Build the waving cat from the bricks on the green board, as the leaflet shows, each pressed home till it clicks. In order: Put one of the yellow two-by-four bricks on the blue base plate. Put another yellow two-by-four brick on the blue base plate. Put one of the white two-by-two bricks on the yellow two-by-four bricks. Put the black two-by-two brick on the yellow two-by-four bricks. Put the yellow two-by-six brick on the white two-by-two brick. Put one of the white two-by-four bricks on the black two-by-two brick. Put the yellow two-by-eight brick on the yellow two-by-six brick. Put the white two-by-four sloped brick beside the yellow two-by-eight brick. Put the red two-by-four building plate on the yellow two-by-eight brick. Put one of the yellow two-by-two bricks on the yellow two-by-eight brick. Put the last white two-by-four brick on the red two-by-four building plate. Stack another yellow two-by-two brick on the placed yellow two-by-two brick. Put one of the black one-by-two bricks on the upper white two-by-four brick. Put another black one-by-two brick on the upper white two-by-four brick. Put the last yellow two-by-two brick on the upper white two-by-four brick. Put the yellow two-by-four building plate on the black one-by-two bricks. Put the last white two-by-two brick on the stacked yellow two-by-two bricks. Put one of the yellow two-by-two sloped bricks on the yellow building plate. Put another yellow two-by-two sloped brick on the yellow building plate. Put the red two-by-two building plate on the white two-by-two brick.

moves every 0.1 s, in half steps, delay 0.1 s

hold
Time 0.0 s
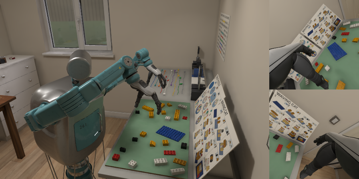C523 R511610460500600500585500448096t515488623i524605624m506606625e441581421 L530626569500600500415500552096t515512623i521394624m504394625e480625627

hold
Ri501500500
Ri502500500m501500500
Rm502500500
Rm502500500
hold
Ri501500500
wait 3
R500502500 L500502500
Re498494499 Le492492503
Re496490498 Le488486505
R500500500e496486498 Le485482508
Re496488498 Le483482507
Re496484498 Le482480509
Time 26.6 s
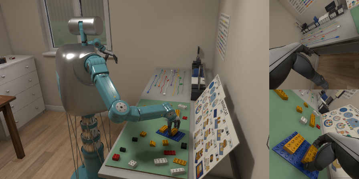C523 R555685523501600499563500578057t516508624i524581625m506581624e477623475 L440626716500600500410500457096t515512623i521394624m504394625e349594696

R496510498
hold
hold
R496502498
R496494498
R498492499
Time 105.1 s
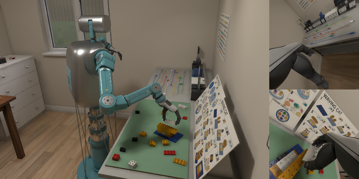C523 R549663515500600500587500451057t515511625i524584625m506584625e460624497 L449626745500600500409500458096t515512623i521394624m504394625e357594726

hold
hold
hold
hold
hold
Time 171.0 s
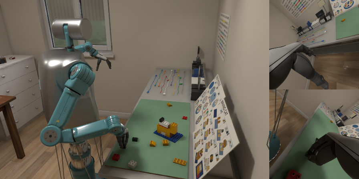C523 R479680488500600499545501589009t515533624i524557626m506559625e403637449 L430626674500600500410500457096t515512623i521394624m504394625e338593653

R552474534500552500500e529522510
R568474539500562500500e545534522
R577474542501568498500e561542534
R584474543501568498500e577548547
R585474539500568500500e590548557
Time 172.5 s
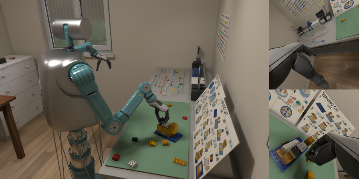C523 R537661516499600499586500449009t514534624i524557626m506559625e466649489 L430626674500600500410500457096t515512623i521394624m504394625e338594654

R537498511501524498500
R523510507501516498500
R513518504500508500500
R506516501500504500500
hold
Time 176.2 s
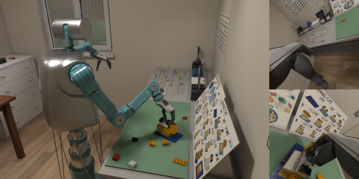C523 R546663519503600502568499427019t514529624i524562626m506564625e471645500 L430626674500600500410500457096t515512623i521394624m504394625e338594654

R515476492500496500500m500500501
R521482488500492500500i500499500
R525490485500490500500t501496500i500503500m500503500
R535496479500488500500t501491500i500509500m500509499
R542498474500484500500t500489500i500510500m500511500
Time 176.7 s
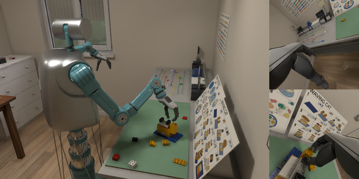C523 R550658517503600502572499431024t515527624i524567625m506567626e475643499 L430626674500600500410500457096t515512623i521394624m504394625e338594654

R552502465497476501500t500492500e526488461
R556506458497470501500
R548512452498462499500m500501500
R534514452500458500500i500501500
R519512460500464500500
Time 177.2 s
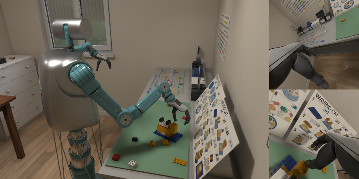C523 R563659507502600501586499449045t515517624i524577625m507577625e480640489 L430626674500600500410500457096t515512623i521394624m504394625e338594653

R510508474500474500500
R504504487500486500500
hold
hold
hold
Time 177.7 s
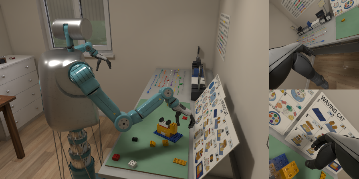C523 R566661501501600501595499468046t515516624i524577625m507577625e480640481 L430626674500600500410500457096t515512623i521394624m504394625e338594653

R498502499
R492506494499496497500e492504480
R478514485498490495500e479508452
R460522478496482494500e463510424
R441528480497474496500e452506406
R424532492497468501500e448496397
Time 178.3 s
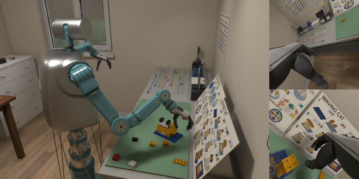C523 R560664498505600499597495476046t515516624i524577625m507577625e472642467 L430626674500600500410500457096t515512623i521394624m504394625e338594654

R412534502500466504500e450486402
R414530507501470507500e456482416
R431524509502476510500e471482441
R459514507501486507500e485488466
hold
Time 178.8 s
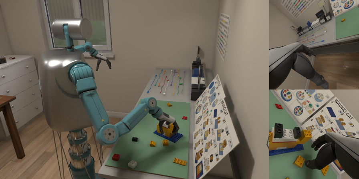C523 R541671498501600500600499500046t515516624i524577625m507577625e464639449 L430626674500600500410500457096t515512623i521394624m504394625e338594653

hold
hold
hold
R500518500
R500538500
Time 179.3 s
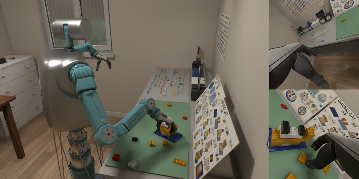C523 R539672499500600500600500502046t515516624i524577625m507577625e463639448 L430626674500600500410500457096t515512623i521394624m504394625e338594653

R500552500
R502554501
R500550500
R500540500t500503500i500498500m500497500
R500524500t500505500i500496500m500495500
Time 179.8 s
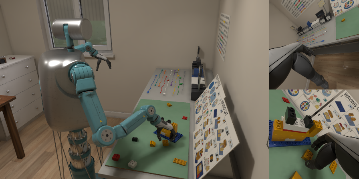C523 R539684499500600500600500502046t515516624i524577625m507577625e460641450 L430626674500600500410500457096t515512623i521394624m504394625e338594653

R500510500i500496500m500495500
Rt500504500i500496500m500495500
Rt500504500i500496500m500495500
Ri500496500m500495500
Rt500504500i500496500m500495500
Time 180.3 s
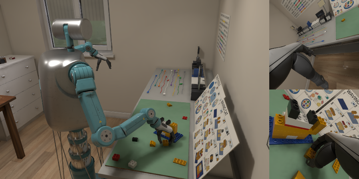C523 R539687499500600500600500502034t515522624i524572625m506570625e459642450 L430626674500600500410500457096t515512623i521394624m504394625e338594653

Rt500504500i500496500m500495500
R500496500t500499500i500496500m500499500
R500484500t500501500i500501500m500498499
R500464500t501511498i500497499m500494498
R500436500t502523494i499492498m499490496
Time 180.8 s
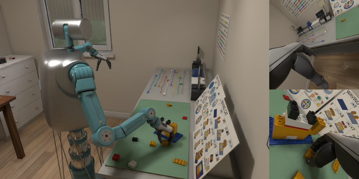C523 R539686499500600500600500502030t515522625i524567625m507567626e459642450 L430626674500600500410500457096t515512623i521394624m504394625e338594654

R501414503502500501500t502528491i499487497m499487495
R503400508502492501500
R503396517501482503500t502526491i498486496m500485494
R503416535505464504500
R506442552506448505500m499485494
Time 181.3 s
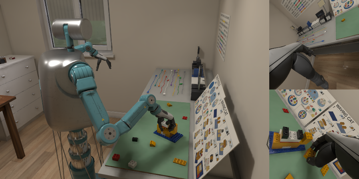C523 R539664501500600501600500508026t515526624i524567625m506566625e466637448 L430626674500600500410500457096t515512623i521394624m504394625e338594653

R509468564508438506500
R508482566511436505500
R508492562512438503500
R507496554510444503500
R506500543508458502500
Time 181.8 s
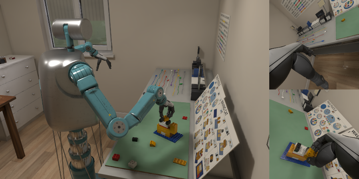C523 R541655516493600506582502557025t516526624i523567625m506566625e477631450 L430626674500600500410500457096t515512623i521394624m504394625e338594654

R504504529506472501500
R500514513
R500522504502496501500
R500518500
hold
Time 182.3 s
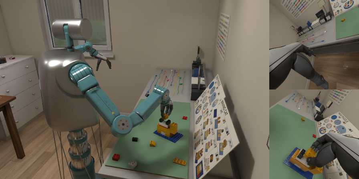C523 R542657523491599508567500574025t516526624i523567625m506566625e481631454 L430626674500600500410500457096t515512623i521394624m504394625e338594654

hold
hold
R500496500500496500500
R502494501503492499500
R502498501503490499500
R503502499502494501500
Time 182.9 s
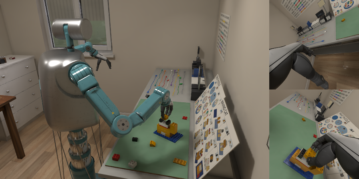C523 R542657523491599509564499577025t516526624i523567625m506566625e481630454 L430626674500600500410500457096t515512623i521394624m504394625e338594653

R500506500
R500508500
R500510500
R500508500
R501506498
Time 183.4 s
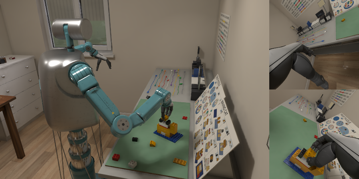C523 R542659523490599509563499578025t515526624i523567625m506566625e481631454 L430626674500600500410500457096t515512623i521394624m504394625e338594653

R502502496
hold
R500502500
R499504502497498496500
R499508502495498493500
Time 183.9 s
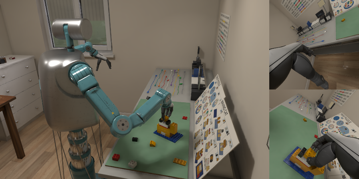C523 R542660522490599509563499578025t516526624i523567625m506566625e480631454 L430626674500600500410500457096t515512623i521394624m504394625e338594653

R496512503490500488500
R496516505486500487500
R496516505489500490500
R496512503t501526491m500486495
R498512499
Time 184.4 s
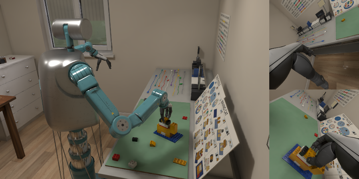C523 R542663523499600501562500578025t516526624i523567625m506566625e479632454 L430626674500600500410500457096t515512623i521394624m504394625e338594653

R500514500
R500518500
R498522499
hold
hold
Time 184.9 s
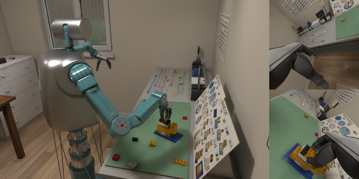C523 R542665523500600501563499578025t515525624i523567625m507566625e478632454 L430626674500600500410500457096t515512623i521394624m504394625e338594654

R498510499
R498504499
R498502499
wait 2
R498502499t500514497i499493499m499493498
R498500499t500499500i500499500m500499500
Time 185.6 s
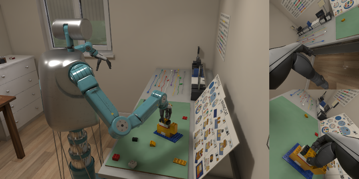C523 R542665523499600501563500578026t515526624i523567625m507566625e479632454 L430626674500600500410500457096t515512623i521394624m504394625e338594653

Ri500501500m500501500
R500500500t500499500i500502500m500501500
Rt500499500i500502500m500502500
R500498500t500498500i500502500m500502500
R500488500t500495500i500505500m500507499
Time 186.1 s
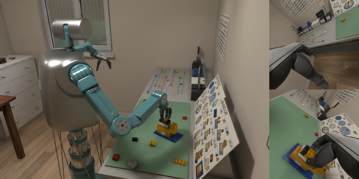C523 R542664523499600501562500578032t515523624i523570626m507569626e479632454 L430626674500600500410500457096t515512623i521394624m504394625e338594654

R500478500t500497500m500506499
R500476500i500502500m500504500
R500480500
R500486500
Rm500499500
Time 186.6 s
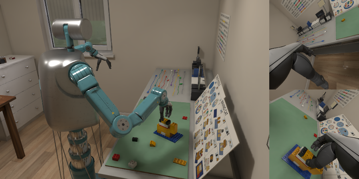C523 R542660523499600501562500578039t515520624i523573626m507575626e480631454 L430626674500600500410500457096t515512623i521394624m504394625e338594654

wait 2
Rt500499500i500502500m500499499
Rt500493501i499510501m499490495
Rt500481501i496521501m498475477
Rt500474500i494524500m499474462
Rt500476498i494522497m502482459
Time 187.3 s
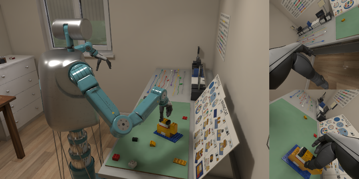C523 R542659523499600501562500578049t515508626i521589627m504555611e480631453 L430626674500600500410500457096t515512623i521394624m504394625e338594653

Rt500485497i495512497m501494473
Rm500499489
Rm500500495
hold
R501496494t500510501i500495501
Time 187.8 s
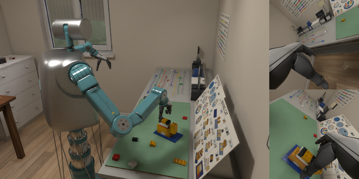C523 R542659523499600501562500578072t515488623i515605624m506544575e480631453 L430626674500600500410500457096t515512623i521394624m504394625e338594653

R503488484t500516502i500489502
R504482473500498500500t500515498i500488501
R506478465500496500500t500512493i500487495
R508476451500494500500t501512485i500489490
R513476433500494500500t501510485i501488483
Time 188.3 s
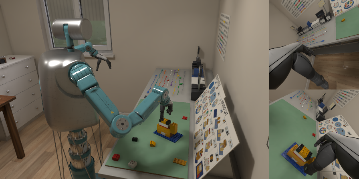C523 R543655517499600501561500579043t515507620i515588623m506544574e480628450 L430626674500600500410500457096t515512623i521394624m504394625e338594653

R516478412500492500500t500504491i501490487
R519484396501490498500t500504495i500497493
R519496387500490500500t499500500i499501500
R519510387498490499500t500506498i500496498m500500499
R520526390498490499500t500501499i500498499m500499500
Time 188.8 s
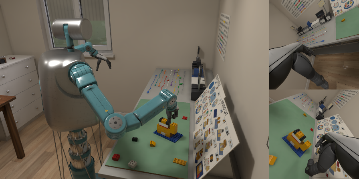C523 R547652492499600501555500584030t516516608i516579609m506544574e476620437 L430626674500600500410500457096t515512623i521394624m504394625e338594653

R518542393498490499500t500503499i500497499m500500499
R516556403498490499500t501500499i500501500m500500501
R515572418498492499500
R514582435498494499500t500499500
R509586453498496499500
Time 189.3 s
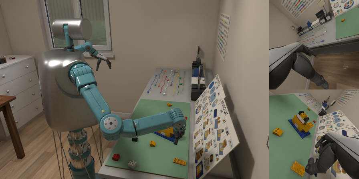C523 R551666467500600501548499588026t516518606i516576607m506544575e473618433 L430626674500600500410500457096t515512623i521394624m504394625e338594653

R506578470498496499500
R502564483
R502548492
R502538496
R501526498
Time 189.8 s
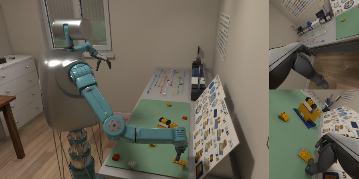C523 R553683461500600500545499589027t516518607i516576607m506544575e475623439 L430626674500600500410500457096t515512623i521394624m504394625e338594653

R500512500
hold
hold
R500516500
R502534501
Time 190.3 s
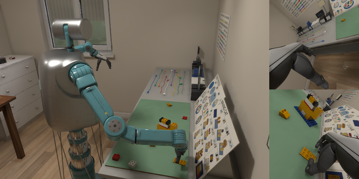C523 R553686461500600500546500589027t516518607i516576607m506544575e475625441 L430626674500600500410500457096t515512623i521394624m504394625e338594654

R502542501
R502536501
R500522500
R500510500t501503500i500497500
Rt501505500i500495500
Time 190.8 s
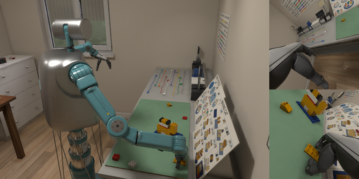C523 R553694461500600500546500589027t516518607i516576607m506544575e477627444 L430626674500600500410500457096t515512623i521394624m504394625e338594654

hold
R500502500i501495501
Ri500495501
Rt500501500
Rt500496500i501495500
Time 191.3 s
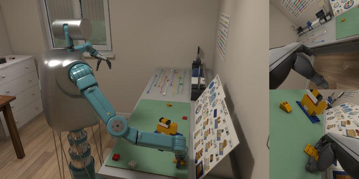C523 R553693462500600500546499589019t517523607i517570608m506544575e477627445 L430626674500600500410500457096t515512623i521394624m504394625e338594654

Ri501494500
hold
Ri501495500
Ri501495500
Ri501495500
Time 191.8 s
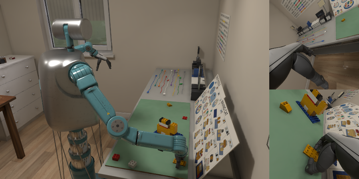C523 R553694461500600500546500589020t517519607i518564608m506544575e477627445 L430626674500600500410500457096t515512623i521394624m504394625e338594653

Rt500506499i500496498m500500498
Rt501512497i501491495m500500497
Rt501516495i502487492m500500497
Rm500500497
Rm500500497
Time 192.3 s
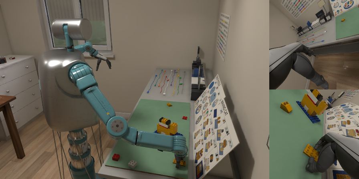C523 R553693461500600500545500589016t517523607i517564608m506544571e477626444 L430626674500600500410500457096t515512623i521394624m504394625e338594653

Rm500500497
Rm500500497
hold
Rm500500497
hold
Rm500500497
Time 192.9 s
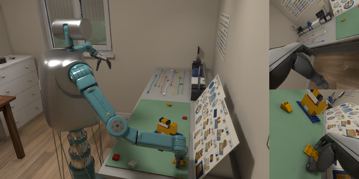C523 R553693461500600500545500589016t517523608i517565609m506544566e477626444 L430626674500600500410500457096t515512623i521394624m504394625e338594653

hold
R501502503m500501498
R500490504500502500500
R497476505500504500500
R493468510500510500500
R488468516502516501500
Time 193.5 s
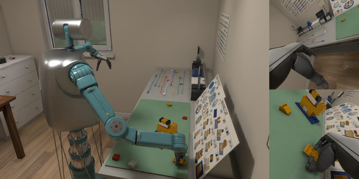C523 R553690462500600499547500588016t518523608i517565609m506545563e476626443 L430626674500600500410500457096t515512623i521394624m504394625e338594653

R484472523502524501500
R479474530500528500500
R470472543500538500500
R461468557500546500500
R457462570503550499500e447516490
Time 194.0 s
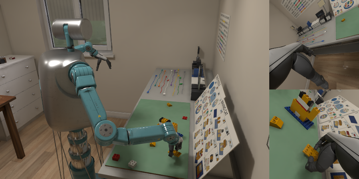C523 R547683470500600499569501573016t518523608i517565609m506545563e465626435 L430626674500600500410500457096t515512623i521394624m504394625e338594654

R458458582503552499500t498512493i503484491m500500499e456534512
R460452592502548501500
R464448598500542500500
R474442603500528500500
R485440604502510501500
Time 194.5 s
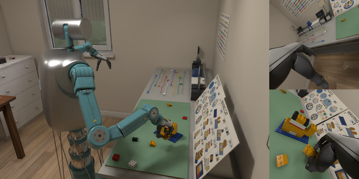C523 R536671492500600499592500540016t518523608i517565609m506545563e457634438 L430626674500600500410500457096t515512623i521394624m504394625e338594654

R500440600502488501500
R510446594500470500500
R518456578500460500500
R521470561500460500500
R520482545502462501500
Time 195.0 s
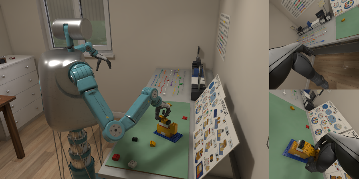C523 R538657516500600499583500556016t518523608i517565609m506545563e472636451 L430626674500600500410500457096t515512623i521394624m504394625e338594654

R519494534502466501500
R514512522502476501500
R509528513501484498500
R504534506501492498500
R501530503
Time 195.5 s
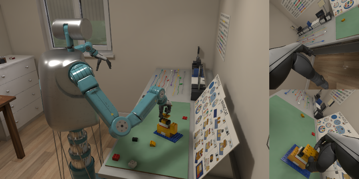C523 R541659523500600500568500574016t518523608i517565609m506545563e479633455 L430626674500600500410500457096t515512623i521394624m504394625e338594653

R502518501
R500508500500500500500t497512493
hold
hold
hold
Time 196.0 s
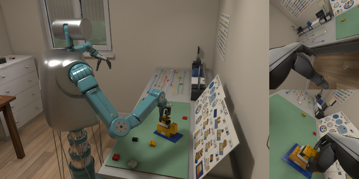C523 R541663523500600500567500574016t516523608i517565609m506545563e477634456 L430626674500600500410500457096t515512623i521394624m504394625e338594654

R504496502500502509500
R505494503500502518500
R505496503502502519500
R504502502501502512500
R502508501
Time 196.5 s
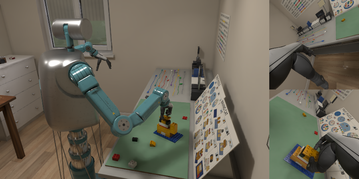C523 R542662523490599501568506573016t515524608i517565609m506545563e480633458 L430626674500600500410500457096t515512623i521394624m504394625e338594654

R500512500501500503500
R500512500
R500508500
R500506500
R500506500
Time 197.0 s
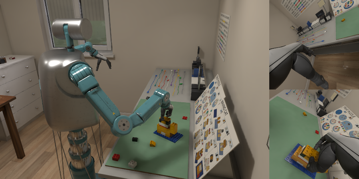C523 R542665524488599501568507573016t515524608i517565609m506545563e480634459 L430626674500600500410500457096t515512623i521394624m504394625e338594654

R500506500
R500508500
R500510500
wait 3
R500508500
R500506500
R500504500
hold
hold
R500500500
R500496500
